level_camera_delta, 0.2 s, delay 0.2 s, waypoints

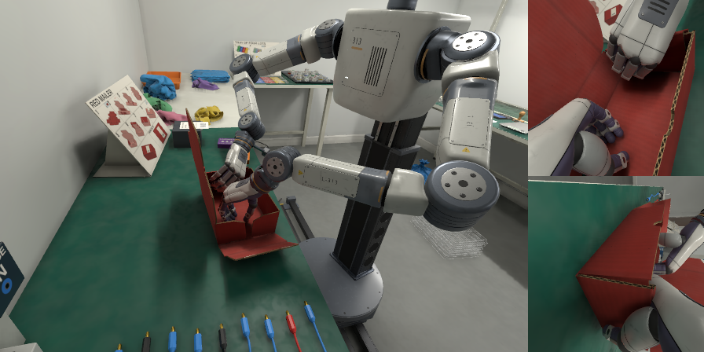R -112 472 699, -70 69 -19, 32 6 -94, 7, tips 16 32 125, 20 54 124, 4 54 124, -13 56 120, -27 55 109. L -36 478 571, -1 100 0, 95 0 -32, 20, tips 15 -30 125, 21 -65 126, 3 -64 125, -12 -65 122, -28 -67 109. Base. Camera 496, 3 52 85, 100 -6 0

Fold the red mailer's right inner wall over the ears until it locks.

R500522505498500503504t500499500i500503500m500503500r500503500l500503500 L499515500500500499486t502496499i500501500m501500500r500499500l500499500 B500500500
